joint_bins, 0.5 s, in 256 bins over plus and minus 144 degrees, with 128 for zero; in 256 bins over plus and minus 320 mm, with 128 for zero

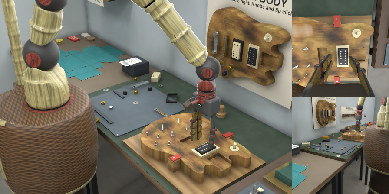R joints 38 18 44 78 0 39 -48, 493 -368 925, 0 0 -100, 17 -99 0, 61. Torso joints 287. Base. Camera -166 -1270 1695, 38 79 -47, 90 -44 -2

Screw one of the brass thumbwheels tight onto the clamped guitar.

121 117 132 141 128 123 124 69 128 128 128 128
